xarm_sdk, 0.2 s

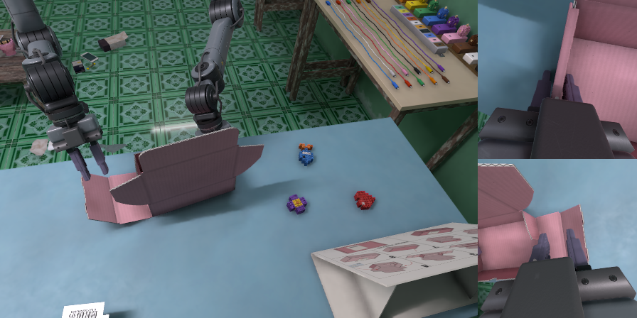R 530 -218 154, 52 3 -85, -8 -99 -9, 30. L 560 104 24, 45 12 -88, -6 -98 -17, 23. Base. Camera 1027 -154 748, -51 33 -79, 48 88 6
right.set_servo_cartesian([530.0, -218.5, 154.3, -174.2, -31.2, -7.8])
right.set_gripper_position(272)
left.set_servo_cartesian([559.9, 103.6, 23.9, -169.4, -25.9, -8.4])
left.set_gripper_position(208)
base.move(0.0, 0.0, 0.0)

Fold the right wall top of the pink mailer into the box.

right.set_servo_cartesian([523.0, -268.9, 147.1, -174.0, -32.7, -7.9])
left.set_servo_cartesian([555.4, 104.5, 10.7, -168.7, -27.1, -9.1])
left.set_gripper_position(199)
base.move(0.1, 0.0, 0.0)
